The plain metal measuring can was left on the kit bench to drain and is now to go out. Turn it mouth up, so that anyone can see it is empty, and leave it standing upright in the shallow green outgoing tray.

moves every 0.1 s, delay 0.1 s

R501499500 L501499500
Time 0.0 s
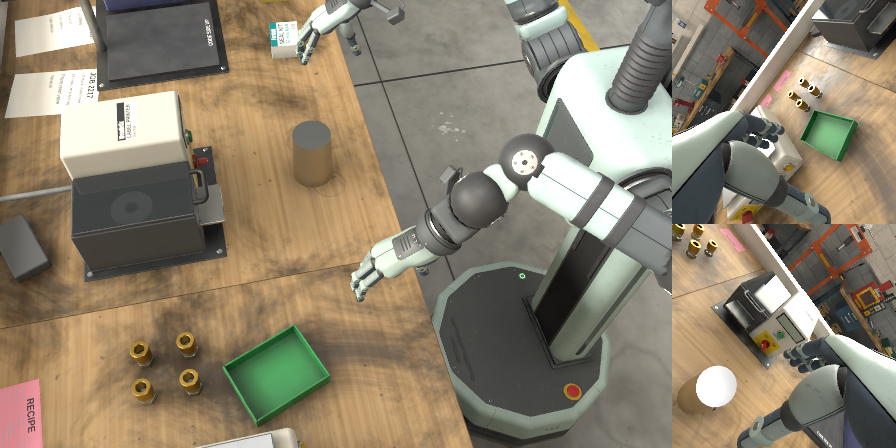C555 R495700480500600500402500481081t513490603i518589604m503590605r489590602e567659530 L514706367501600500598499519080t513510603i518411604m503411605r489410602e598660344

Rt500499500i500502500
Rt500493497i500508496m500505498r500502499
Rt500486493i500515492m500511494r500508496
Rt499483489i500519487m500518488r500512493
Rt499485489i500515489m500513490r500518487
Rt499491492i500510491m500509493
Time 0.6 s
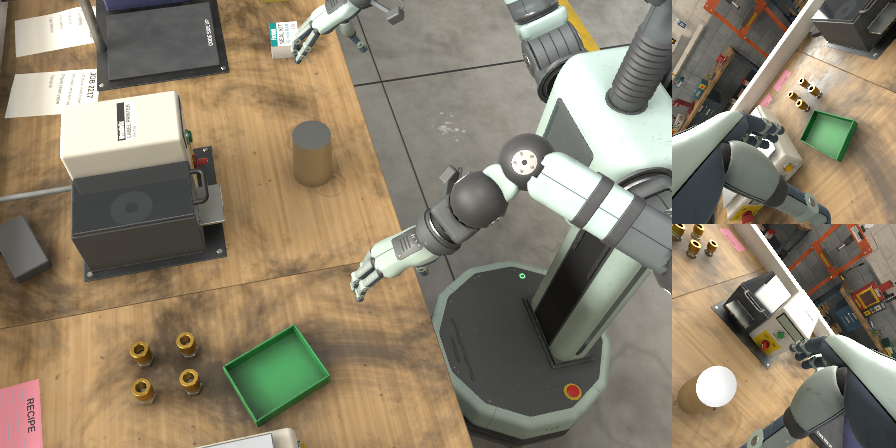C555 R495700480500600500402500481081t512473594i518605595m503605596r489601596e567659530 L514706367501600500598499519080t513510603i518411604m503411605r489410602e598660344

Rt501496495m500506495
Rr500504497
Ri500499500m500501499r501500500
R501503500502500501500t500503503i500494504m500495504r500496504
R500508499505500501500t500505504r500495504
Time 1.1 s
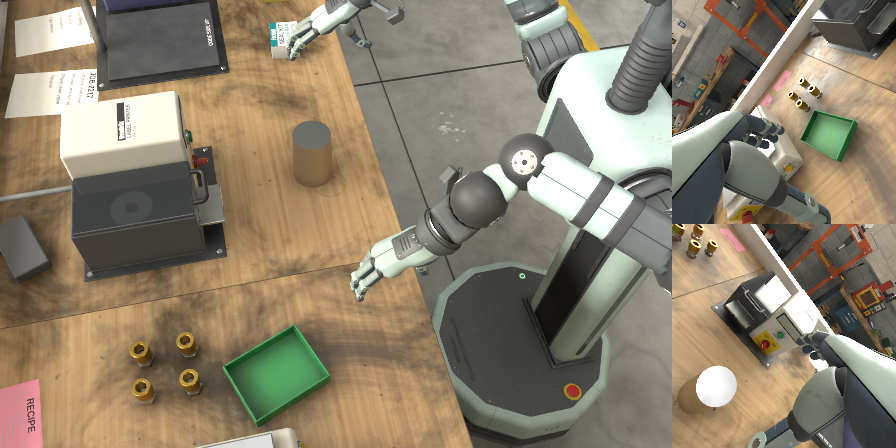C555 R495701480500600501402500481081t513470590i518608591m503609592r490609589e567659530 L514706367501600500598499519080t513510603i518411604m503411605r489410602e598660344

R498518496510500502500t500504504i500495504m500495504r500495504
R495528494515500504500t500503503i500496503m500495504r500494504 L501500500
R492537492519500504500i500496503m500496503
R491542492520500504500t500502501
R491544491519500505500t500503502e482498457
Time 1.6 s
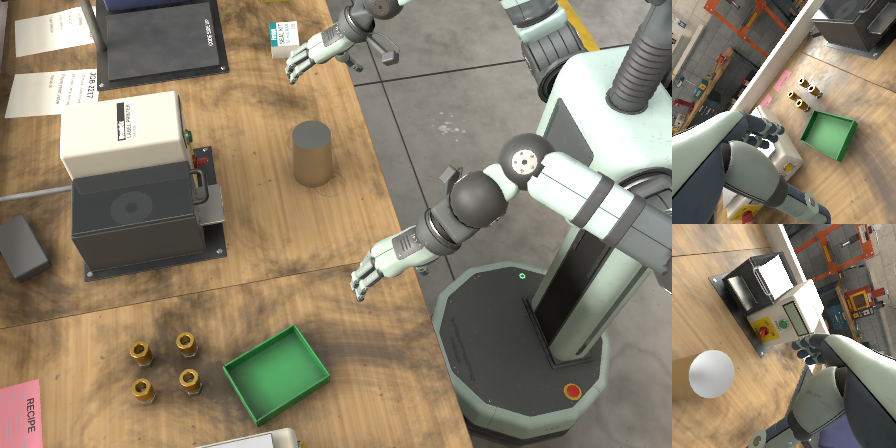C555 R491716479495596528402500481081t513475595i518601597m503602598r490602595e560657518 L514706367501600500598499519080t513510603i518411604m503411605r489410602e598660344

R491545492519500505500t500503502e482501453
R492543493520500505500t500501500m500499500e479508450
R493540493519500504500t500507503i500495502m500496501e479513448
R494532494516500503500t500501500i500500501m500500501e486512451
R496521497512500503500t500504502i500499501m500499501e493509461
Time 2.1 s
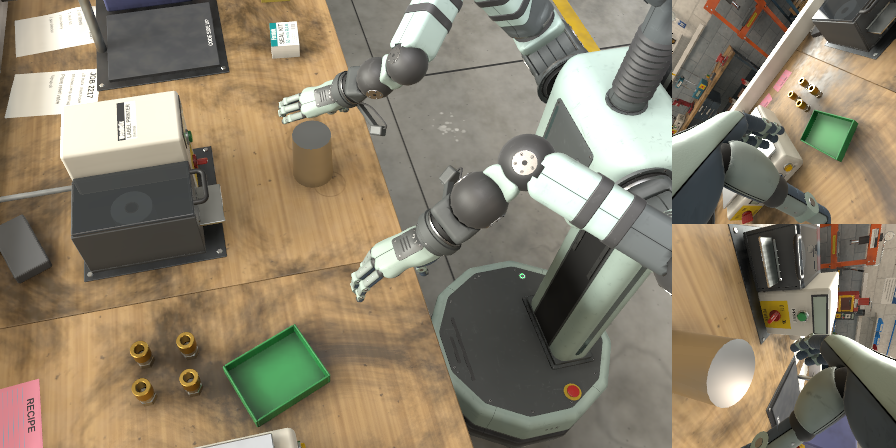C555 R486737476490581558402501482081t513480597i518598598m503599599r490601595e551660494 L514706367501600500598499519080t513510603i518411604m503411605r489410602e598660344

R499511499507500502500t500498499i500502499m500502499e497506476
Rm500501499
hold
hold
Rt500499500
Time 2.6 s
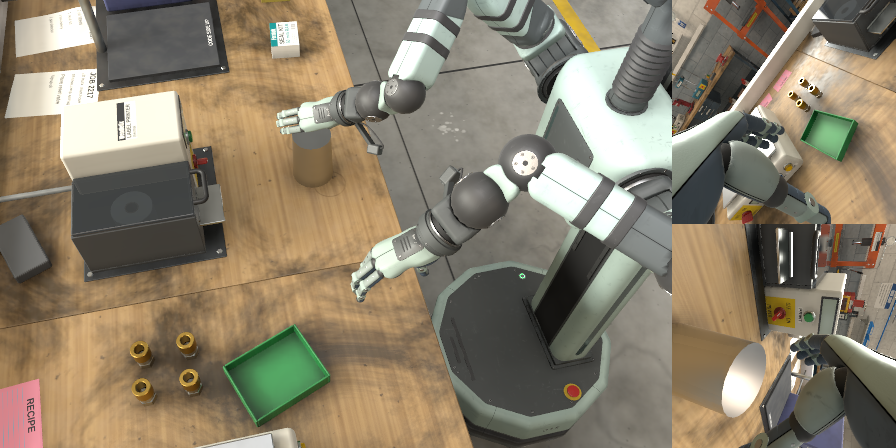C555 R486740476488577563402500482081t513479597i518600597m503601598r490601595e550661488 L514706367501600500598499519080t513510603i518411604m503411605r489410602e598660344

hold
hold
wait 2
R502505501
R501512501
R501524501
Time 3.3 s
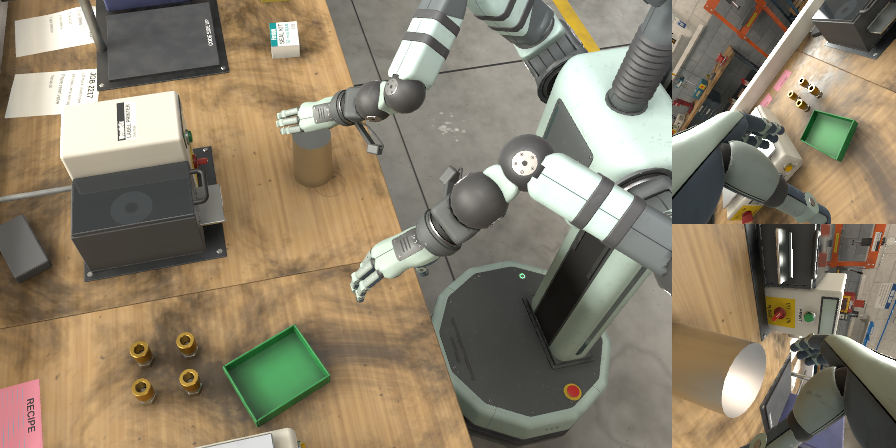C555 R486741475488577563402500482081t513478597i518600597m503601598r490601595e549662487 L514706367501600500598499519080t513510603i518411604m503411605r489410602e598660344

R501531501t500501501m500499501r500499501
R501528501t500505503i500496503m500495503r500495503
R501518501t500508505i500493505m500492505r500492505
R501508501500500501500t500511506i500490507m500489506r500490506
Ri500489505m500489504r500489504
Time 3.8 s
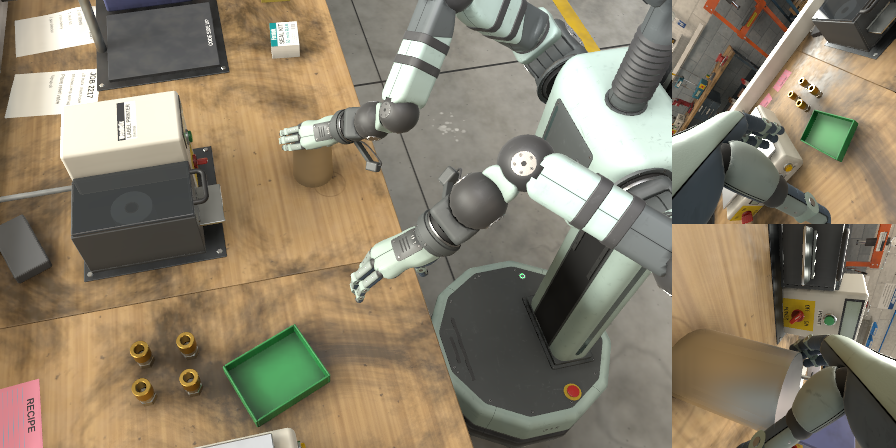C555 R486754475488577563402500482081t512483600i518596601m503596602r490596599e545668484 L514706367501600500598499519080t513510603i518411604m503411605r489410602e598660344

Rt500507503i500488504m500488503r500489503
Rt500507502i500489502m500489501r500489501
Rt500502501i500504499m500490501r500490500
R501500501t500504501i500496501m500499500r500495500
Rt500516503i500489502m500498500
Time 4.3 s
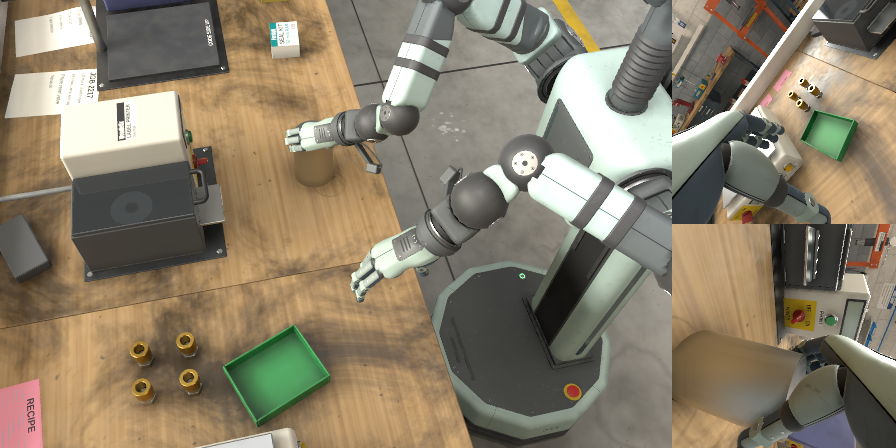C555 R486754475488577563402500482081t513489603i518587604m503583605r490581602e545668484 L514706367501600500598499519080t513510603i518411604m503411605r489410602e598660344

Rt500530504i500480503m500495500r500497500
Rt500533503i499482502m501492500
Rt500527502i499481502m501490500r500494501
Rt500525502r500493501
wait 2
R500496503497500499500
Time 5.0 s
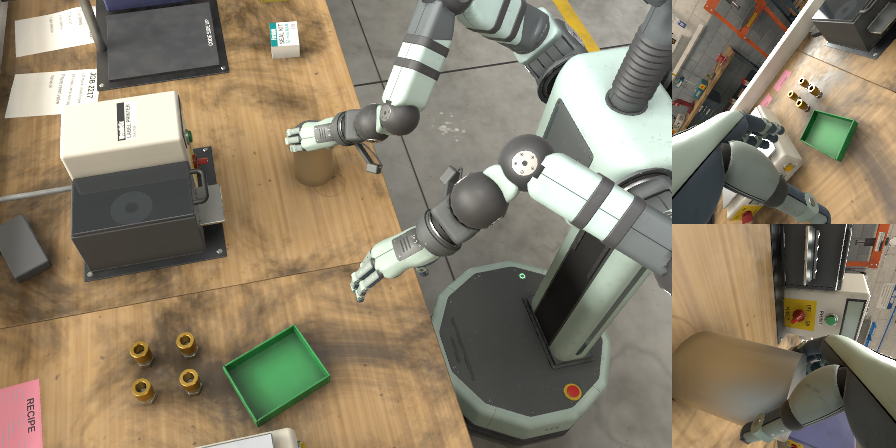C555 R486754475488577563402500482076t513495605i517584605m503583605r489581602e545668484 L514706367501600500598499519080t513510603i518411604m503411605r489410602e598660344

R499492507493500498500
R498487512488500497500
R498485516484500497500t499525502r501495500
R498486517481500497500
R498491517481500496500
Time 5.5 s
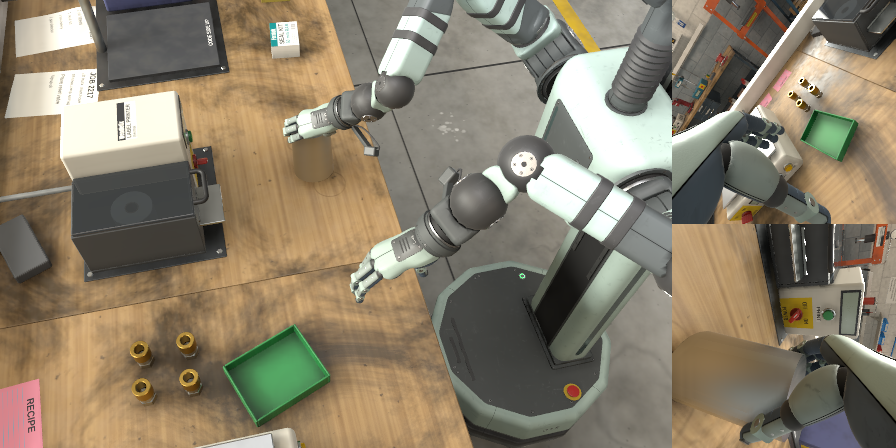C555 R485749480491588547402500481076t513495605i518584605m503583605r489581602e548664504 L514706367501600500598499519080t513510603i518411604m503411605r489410602e598660344

R498495517481500496500
R498497516481500496500
R498498515481500496500e508517549
R498500514481500496500
R498502513481500496500
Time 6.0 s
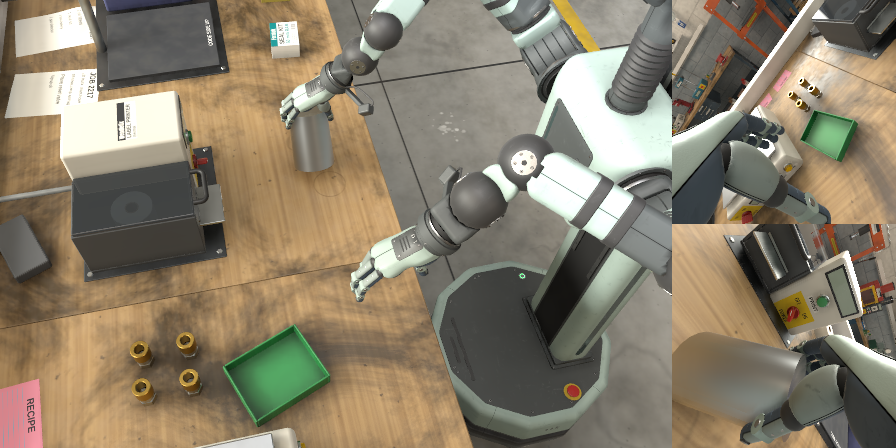C555 R484748486497599515402500482076t513495605i518584605m503583605r490581602e554670530 L514706367501600500598499519080t513510603i518411604m503411605r489410602e598660344

R498503512480501496500t498525502r501494501
R499504511480501496500
R500506510481500496500
R500508510481500497500
R499509509481500497500
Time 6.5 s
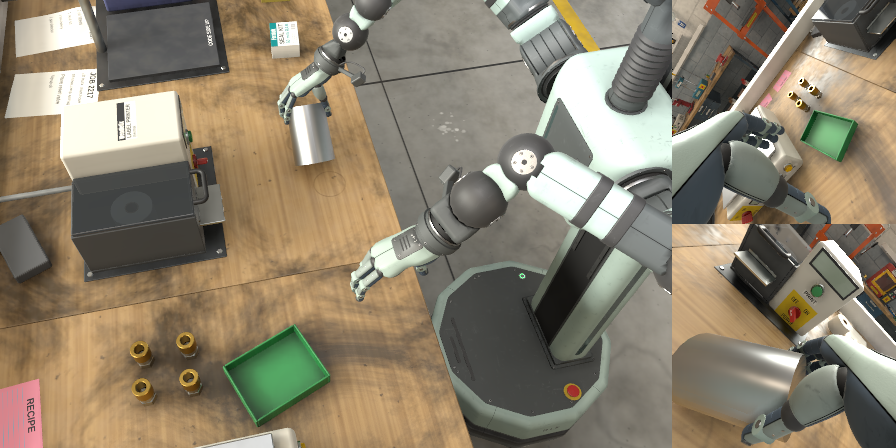C555 R483750491504598479402500482076t511495605i518584605m503583605r490581602e560682546 L514706367501600500598499519080t513510603i518411604m503411605r489410602e598660344

R500510508481500496500
R500510506481500496500
R500513505481501496500t501525502i499482502
R500515505481501496500
R501518505481500496500
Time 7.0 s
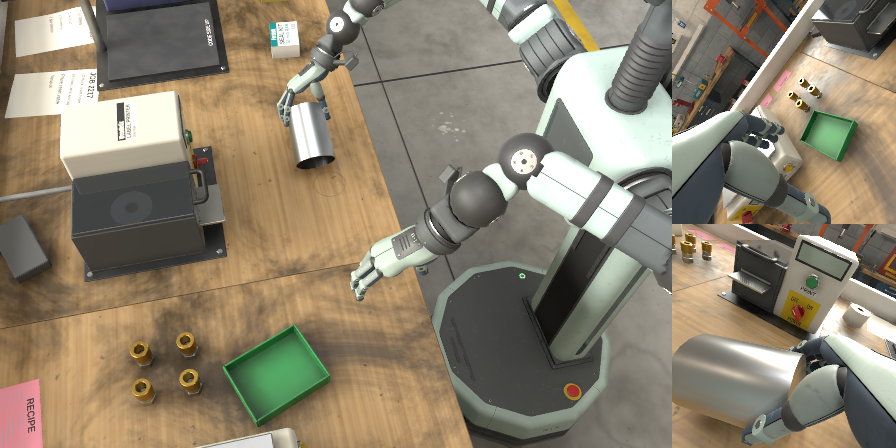C555 R482755493509586450402500482076t511495605i518584605m503583605r490581602e563693553 L514706367501600500598499519080t513510603i518411604m503411605r489410602e598660344

R501520504481500497500
R501520502482500497500
R501519502485500497500
R501514501489500498500
R501507500494500499500
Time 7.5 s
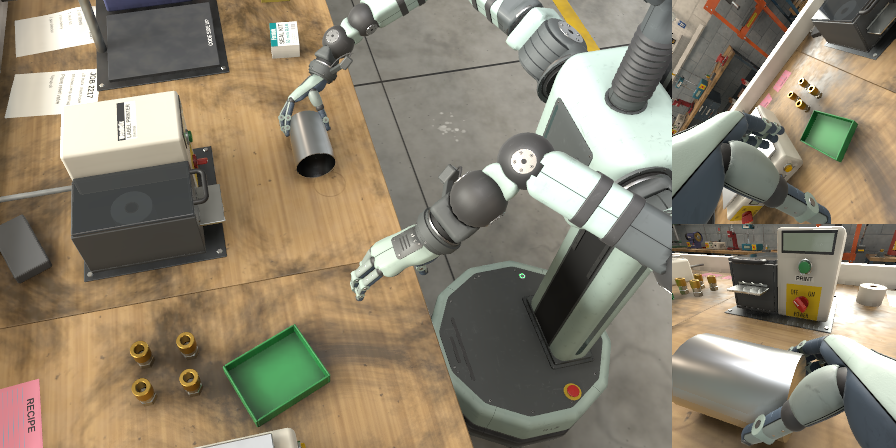C555 R482765494513565425402500482076t511495605i518583605m503583605r490581602e563705556 L514706367501600500598499519080t513510603i518411604m503411605r489410602e598660344

R502502499
hold
hold
Rt501524502
Rt501518502i499487501m501493500r500496500
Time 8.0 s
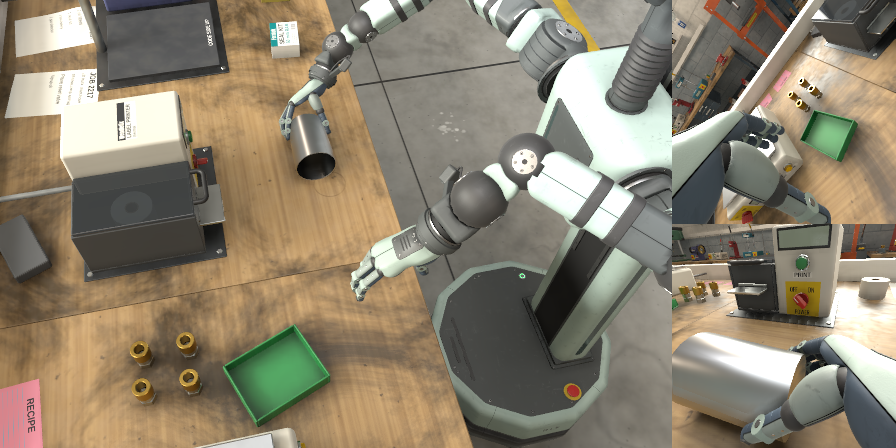C555 R482767494514561422402500482076t513495605i518583605m503583605r490581602e562707556 L514706367501600500598499519080t513510603i518411604m503411605r489410602e598660344

Rt500506501i499496501m500498500r500499500
R501498499t499500500i500501500m500501500r500501500
Rt499500500
Rt499500500i500501500m500501500r500501500
Rt500500501m500501500r500501500
R501498500501500500500t500498500i500502500m500503500r500503500
R501496499504500501500t500494498i500506498m500507499r500508499
R502494499508500502500t501489495i500510496m500510497r500512497
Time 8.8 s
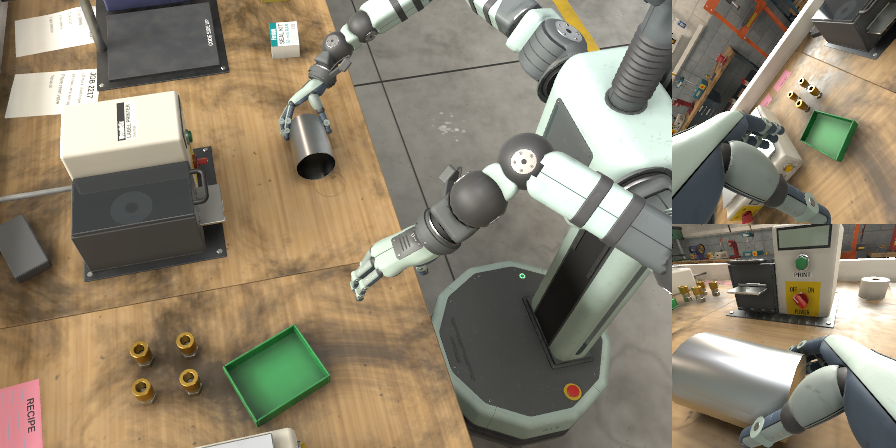C555 R482767494514561422402500482081t512492604i518587605m503586605r490584602e562706556 L514706367501600500598499519080t513510603i518411604m503411605r489410602e598660344

R502493498514500503500t500486492i499511493m500511494r500514494
R502493497518500504500t500491495i500508495m500508495r500509495
R502493495519499504500t500497498i500504497r500505497
R502495494519499504500i500502498r500502499
R503496491520500504500i500502498e492482489
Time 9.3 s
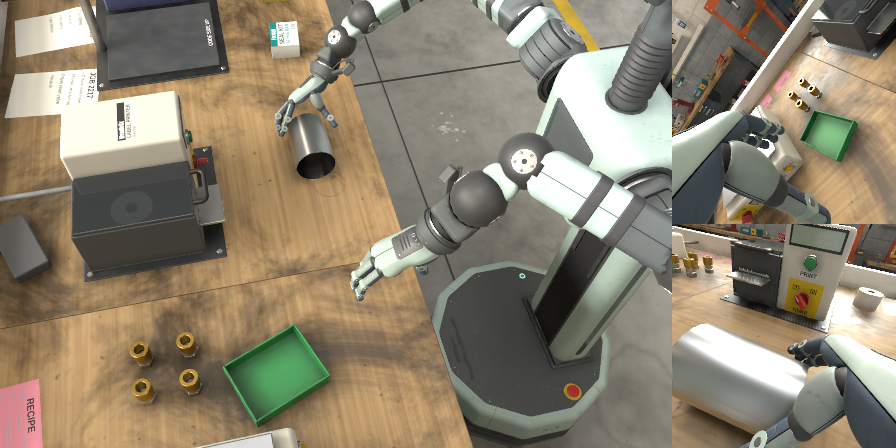C555 R483765494510581443402500482081t512479598i518596601m503599600r490599597e561697554 L514706367501600500598499519080t513510603i518411604m503411605r489410602e598660344

R504497487520500504500i500503497
R505498483520500504500i500503497
R506500481519499504500i500503497
R506501480519499504500i500503497
R506502480520500504500i500503497
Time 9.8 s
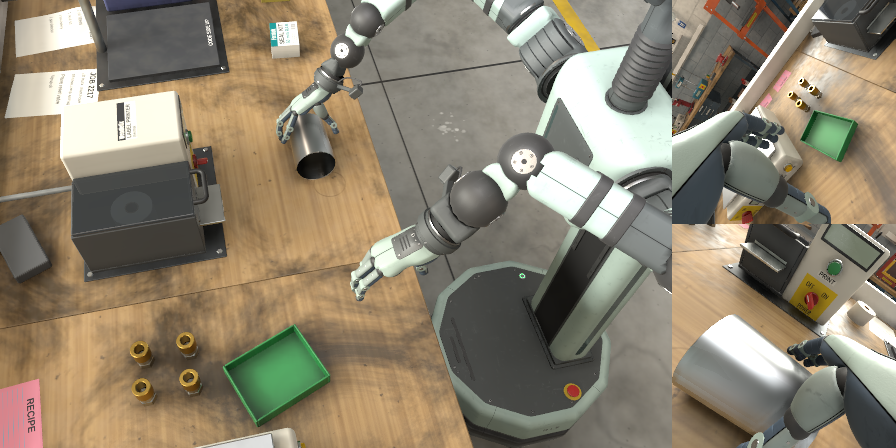C555 R484765488505597475402500481081t513480598i517596601m503599600r490600597e554686543 L514706367501600500598499519080t513510603i518411604m503411605r489410602e598660344

R506503482520500504500i500503497
R505504484519499504500t500501501i500497501m500499501r500498501
R504505489515499504500t500505503i500488504m500495503r500495503
R503504493511500503500t500508505i501486504m500492505r500491505
R502503498506500501500t500511505i501498501m500489505r500489505
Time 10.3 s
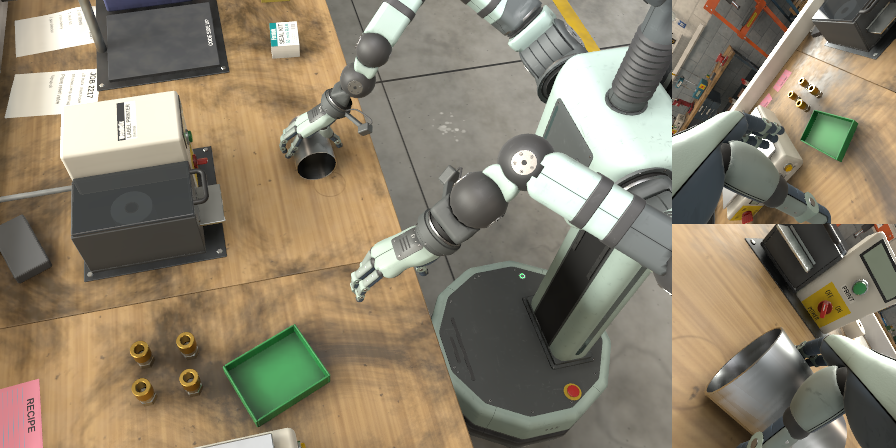C555 R485767481498600506402500481081t513482600i517587605m503597601r490597598e546678526 L514706367501600500598499519080t513510603i518411604m503411605r489410602e598660344

Rt500503501m500489503r500488503
Rt501500499m500488501r500489501
Rm500489500r500490500
Rm500489500r500490500
Rt500502501i500499500m501500500r500498500
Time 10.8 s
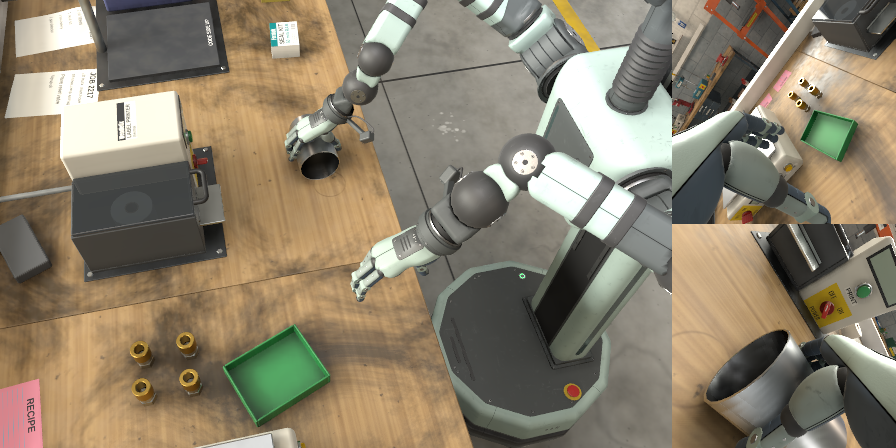C555 R486768481498599510402500481081t512482599i518588605m503580605r490580602e545678524 L514706367501600500598499519080t513510603i518411604m503411605r489410602e598660344

Rt500514505i500493502m501500500
Rt500526506i499487503m500498500r500502500
R501499500t501530505i499484503m500492500r500496500
Rm500489500r500493501
Rt500525503i500483503m500486499r501491501
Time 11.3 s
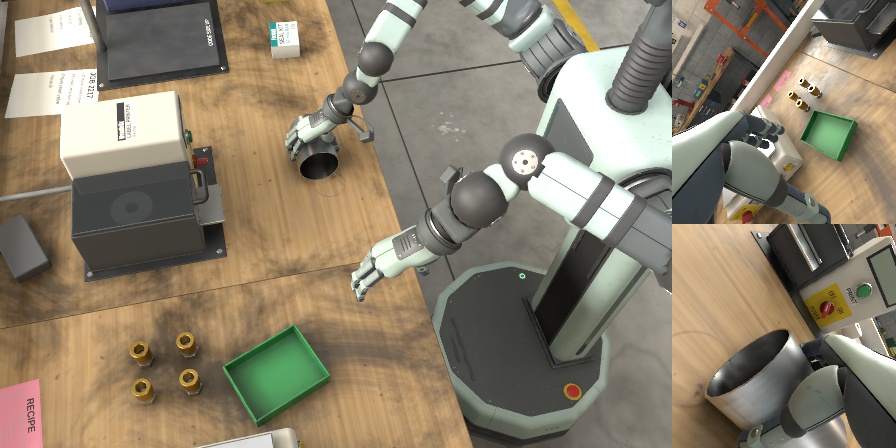C555 R486768481498599510402500481080t513490603i517585606m503581605r489582602e545677524 L514706367501600500598499519080t513510603i518411604m503411605r489410602e598660344

hold
Rt498525502r501492501
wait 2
R501498500499501500500
R501494499497501500500t497524502r501493500
R500485495493502500500
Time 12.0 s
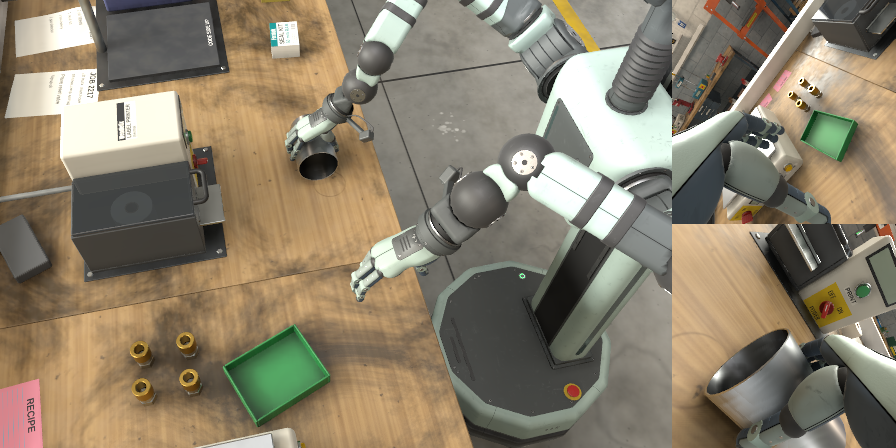C555 R486767481499600509402500481080t514490603i517585605m503581605r489581602e546677525 L514706367501600500598499519080t513510603i518411604m503411605r489410602e598660344

R500477489488502500500
R499472480484503500500
R498472472483504500500t496523502i500481503m501486499e502502506
R496474462483504500500
R495477454483503500500
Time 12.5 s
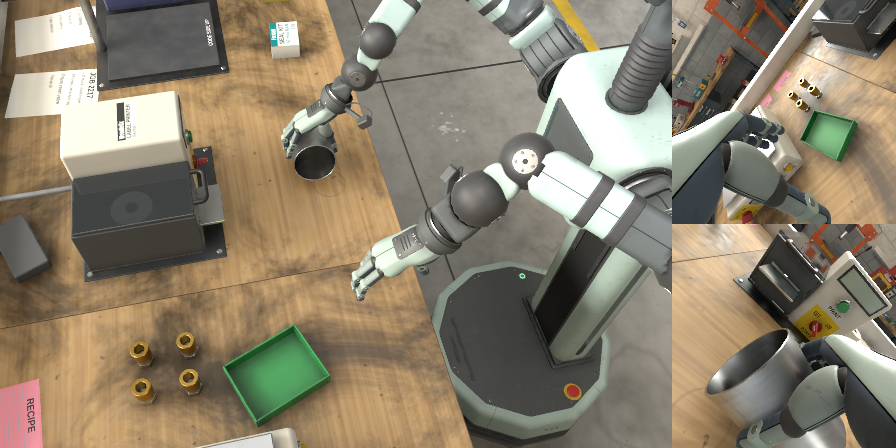C555 R484755468498598482401496488080t514490603i518585606m503581605r490581602e548677529 L514706367501600500598499519080t513510603i518411604m503411605r489410602e598660344

R495480449483503500500
R496485447483504500500t495523502r500492501
R495489447482504500500
R495492445482503500500
R495494446483503500500
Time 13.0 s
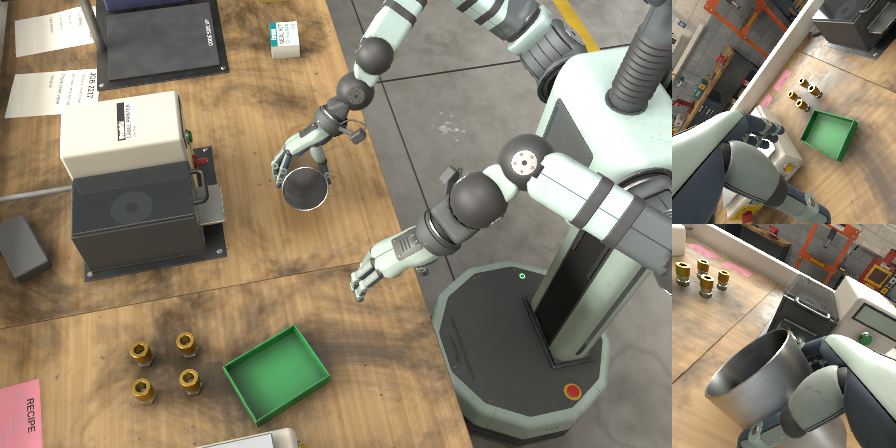C555 R480747439496588452400493496080t512490603i518585606m504581605r489582602e542679518 L514706367501600500598499519080t513510603i518411604m503411605r489410602e598660344

R495495447483504500500
R496495446482504500500e484520472
R496496446482503500500
R495498447483503500500t496521502r501492501
R495499447483504500500
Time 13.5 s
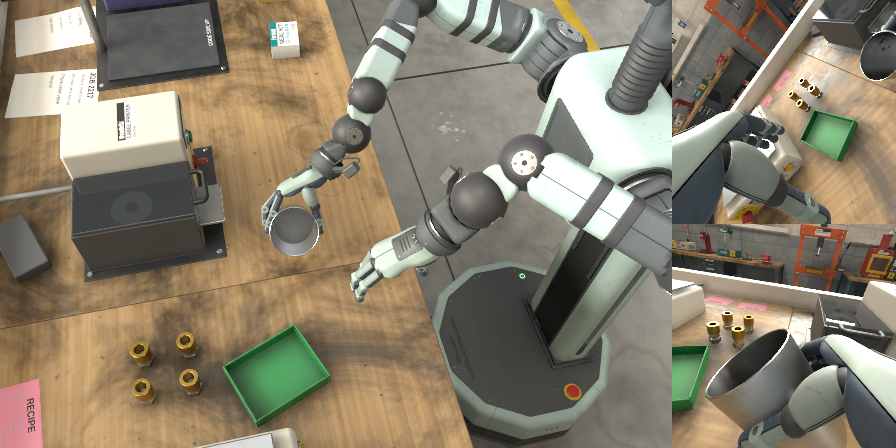C555 R476745413493571430400493503080t512490603i518585606m504581605r489582602e535686506 L514706367501600500598499519080t513510603i518411604m503411605r489410602e598660344

R496499446482504500500
R496500447482504500500
R496501446483504500500
R495502447483504500500
R496503451483503500500
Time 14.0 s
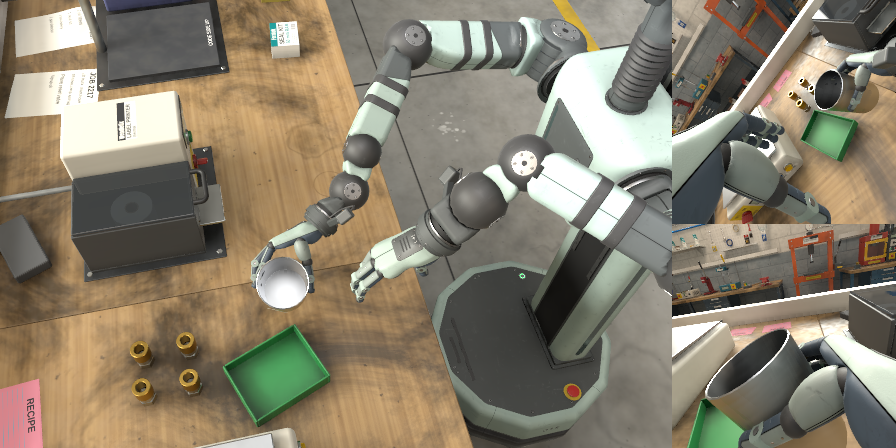C555 R473745383487547412401496512080t512490603i518585606m504581605r490582602e531699486 L514706367501600500598499519080t513510603i518411604m503411605r489410602e598660344

R497504455483503500500
R497504464483504500500t498520502
R498504472483504500500
R499503483487503501500
R501502490492502501500
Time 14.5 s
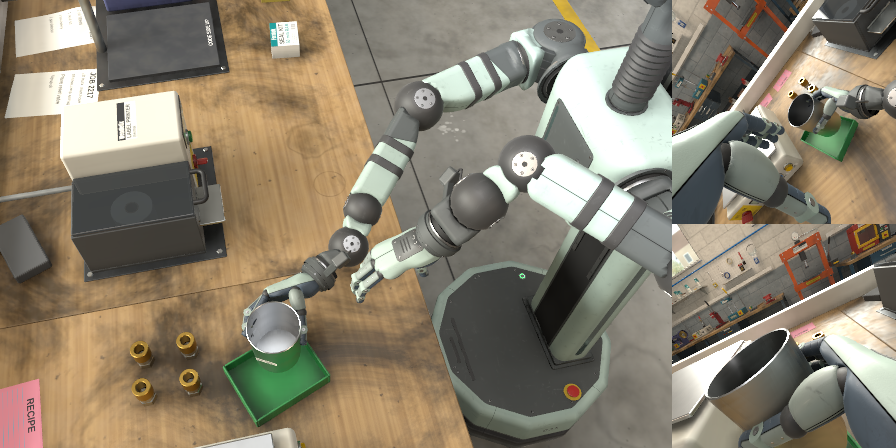C555 R470747362481517403402500519080t512490603i518585606m504581605r490582602e537719462 L514706366501600500598499519080t513510603i518411604m503411605r489410602e598660344

R501500497496501500500
hold
hold
R501499502
hold
hold
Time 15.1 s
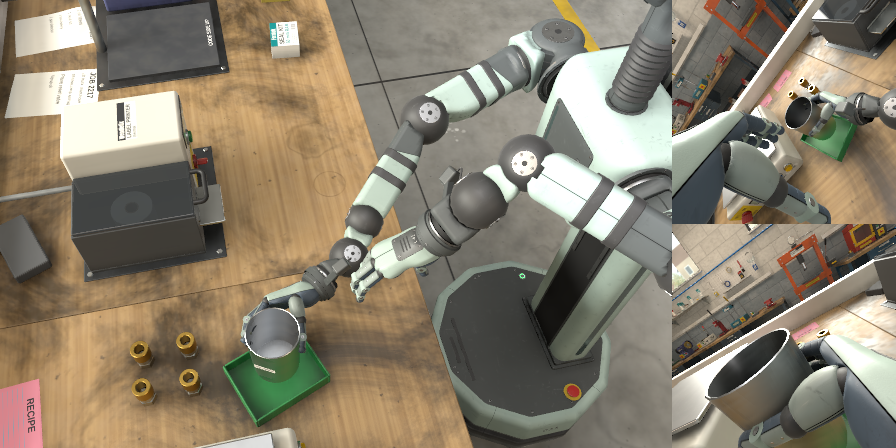C555 R469747360481514403402501520080t512490603i518585606m504581605r490582602e539721460 L514706366501600500598499519080t513510603i518411604m503411605r489410602e598660344

hold
Rt499520503m500485500r500492501
R502498502
R502498503
hold
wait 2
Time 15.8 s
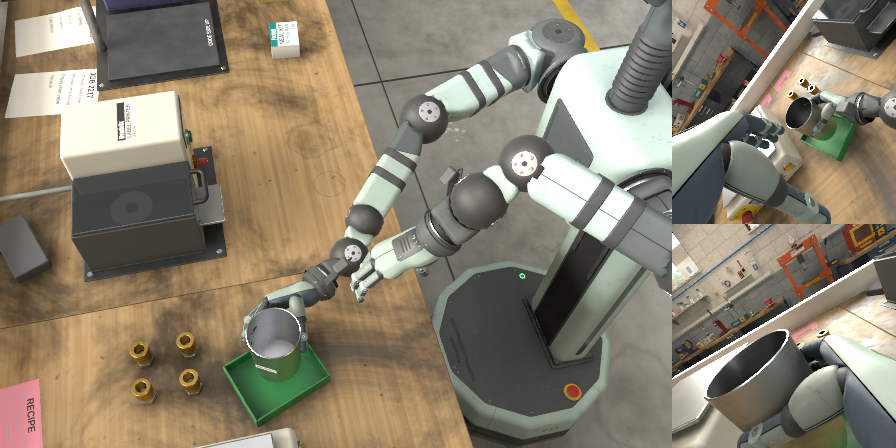C555 R470747361481514403402501520080t512489603i518584606m503580606r489581603e538721460 L514706366501600500598499519080t513510603i518411604m503411605r489410602e598660344

R504509501499500500500
R505521501498500500500
R505526500
R504520501498500500500
R503514501
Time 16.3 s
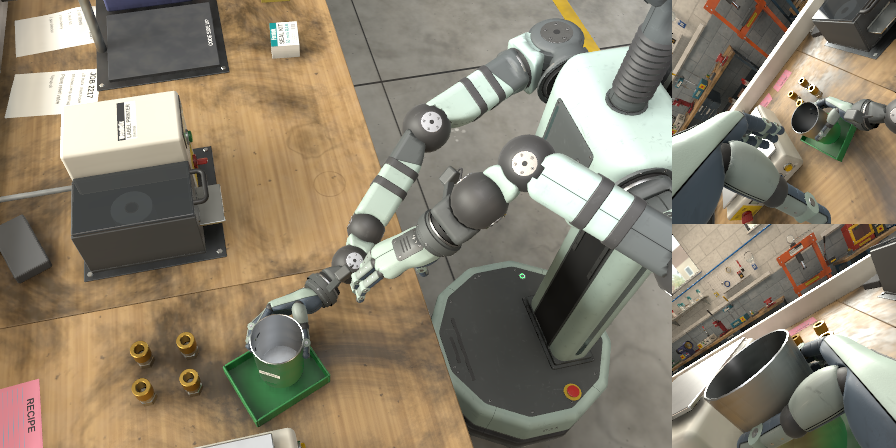C555 R471755360481512403402502520080t512488602i518583606m503580606r489581603e541728458 L514706366501600500598499519080t513510603i518411604m503411605r489410602e598660344

R502508502
R502503502
hold
Rt498521503m500488499r501494500
hold
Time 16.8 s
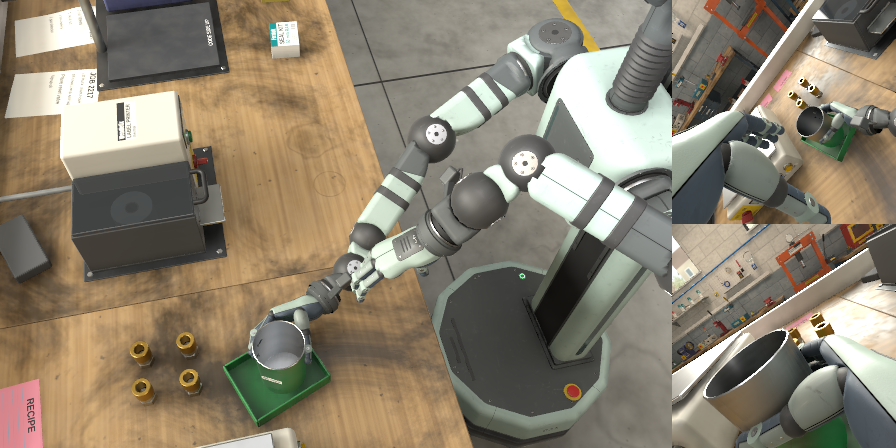C555 R471758360481511403402502520080t513488602i518583606m503580606r489580603e543730456 L514706367501600500598499519080t513510603i518411604m503411605r489410602e598660344

Rt498516503i500487502m500491500r500496500
Rt499505501i500496501m500497500r500499500
R501499502t500499500i500501500m500501500r499500500
Rt500499499r500501500
Rt499499499i500499500
Rt499500499i500499500m500501500r500501501
Rt499497498i500502499m500503500r500503501
R502498507t500493496i500510495m500509499r500509499
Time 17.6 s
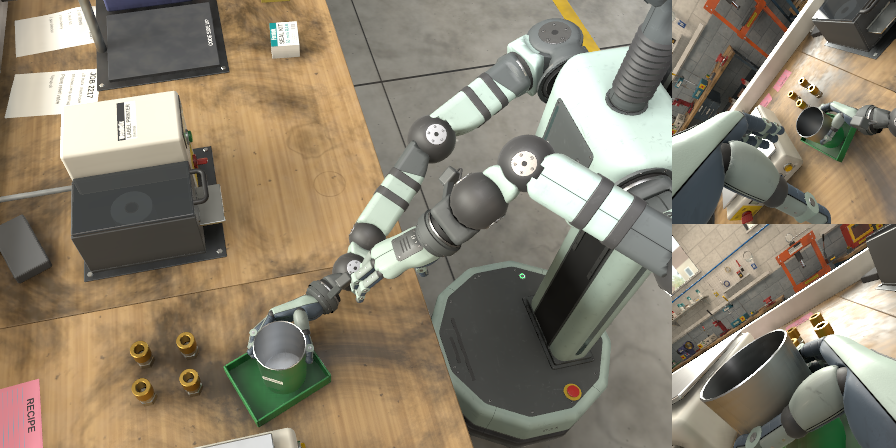C555 R471758360481511403402502520081t514485600i518584606m503582606r489583603e543730456 L514706367501600500598499519080t513510603i518411604m503411605r489410602e598660344

R504497514t500490494i499515492m500515495r500514495
R505492526t500488492i499516491m500518491r500516492
R506486535t498492494i500514492r501511494e476481544
R507478543t499497497i500507494m500509494r500508495
R509475546t499501500i500504496r500505496
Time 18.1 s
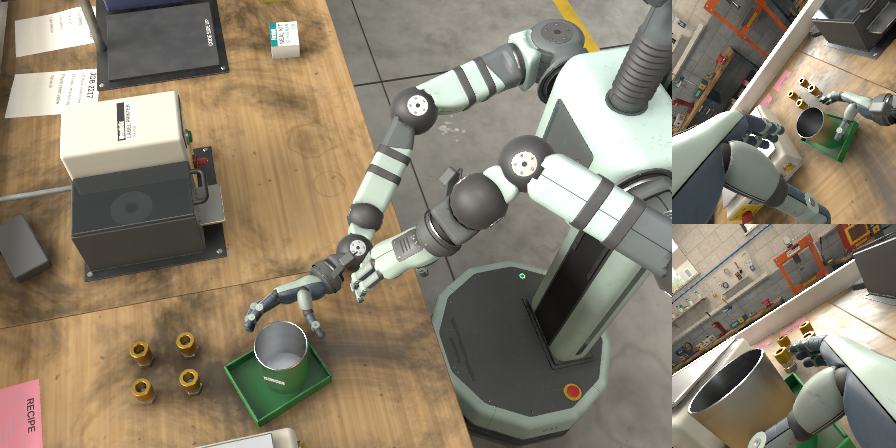C555 R473754374480511403402502520081t513472592i518602597m503602597r490601596e533722475 L514706367501600500598499519080t513510603i518411604m503411605r489410602e598660344

R510473544t500502502r500504497
R509475538t500502502
R506480528
R504487518
R502494509
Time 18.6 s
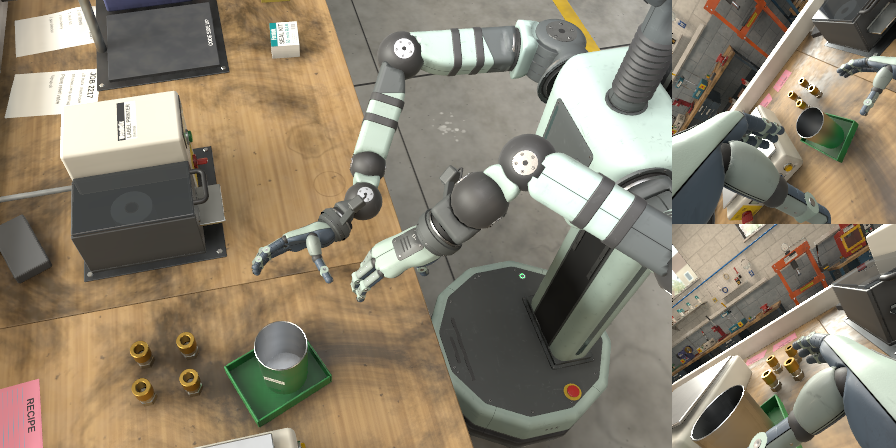C555 R477743391480511403402502520081t513474595i517603595m503604596r490604593e529710494 L514706367501600500598499519080t513510603i518411604m503411605r489410602e598660344

hold
R501499501
hold
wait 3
R500500500
hold
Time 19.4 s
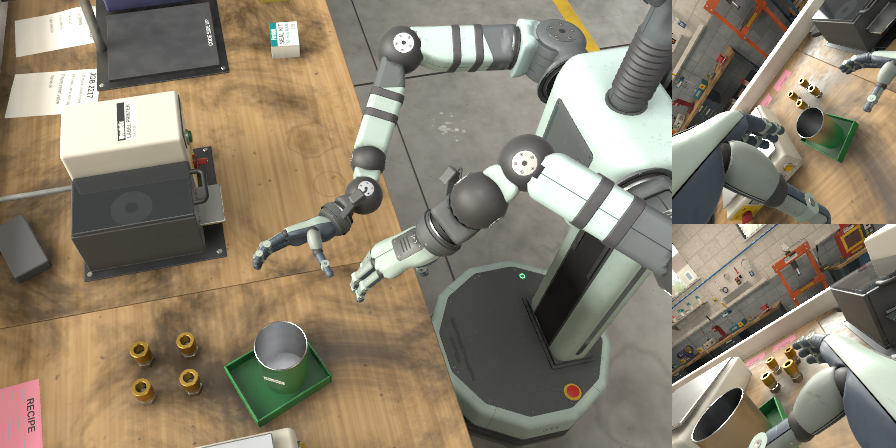C555 R477742391481511403402502520081t513474595i517603595m503604596r490604593e529710494 L514706367501600500598499519080t513510603i518411604m503411605r489410602e598660344

hold
hold
hold
hold
hold
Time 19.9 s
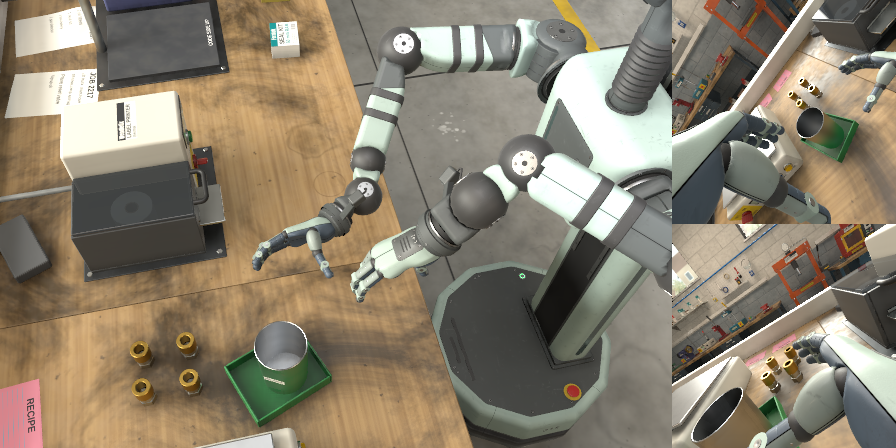C555 R477742391481511403402502520081t513474595i517603595m503604596r490604593e529710494 L514706367501600500598499519080t513510603i518411604m503411605r489410602e598660344

hold
hold
hold
hold
hold
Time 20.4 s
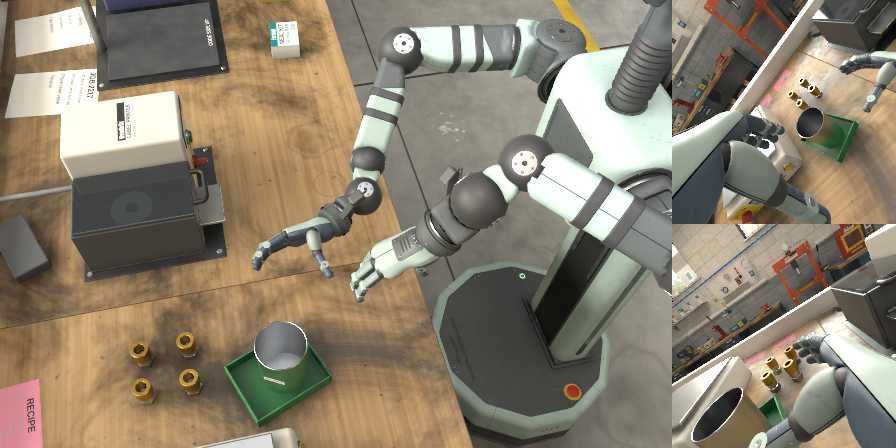C555 R477742391481511403402502520081t513474595i517603595m503604596r490604593e529710494 L514706367501600500598499519080t513510603i518411604m503411605r489410602e598660344

done
